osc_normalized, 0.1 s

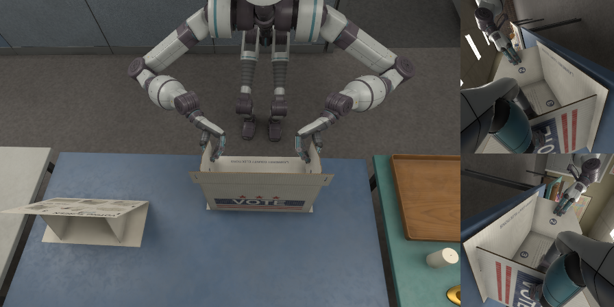R 745 -165 894, 94 4 -34, -5 100 0, 0, tips 22 41 152, 29 59 154, 6 59 153. L 719 217 893, 94 5 -35, -5 100 0, 0, tips 21 -41 152, 28 -58 153, 6 -59 152. Base. Camera 1316 55 1999, -47 -12 -87, -12 99 -7

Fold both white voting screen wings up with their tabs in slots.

[-0.001, 0.001, -0.014, 0.000, 0.000, 0.000, 1.00, -0.003, -0.018, 0.009, 0.002, 0.016, 0.011, 0.000, 0.000, 0.000, 0.000, -0.001, -0.016, 0.000, 0.000, 0.000, 1.00, 0.000, 0.017, 0.010, 0.000, 0.000, 0.000, 0.000, 0.000, 0.000, 0.000, 0.000, 0.000]
